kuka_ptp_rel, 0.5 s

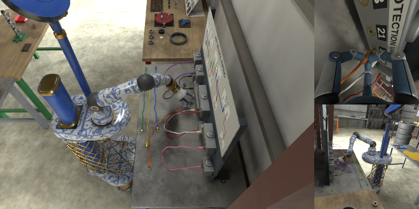R joints 1 60 41 98 70 -62 -24, 652 158 74, 67 -30 -68, 35 -68 64, 10, tips 0 -13 133, 11 6 128, -9 10 133. Torso joints 573. Base. Camera 475 -745 1305, -4 59 -81, 100 3 -3

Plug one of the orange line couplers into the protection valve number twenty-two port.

PTP_REL {A1 0.01, A2 0.58, A3 -0.46, A4 -1.29, A5 -0.38, A6 0.68, A7 -0.78}
GRIP(0.0)
SET_index({index_x -1.2, index_y -0.7, index_z -1.1})
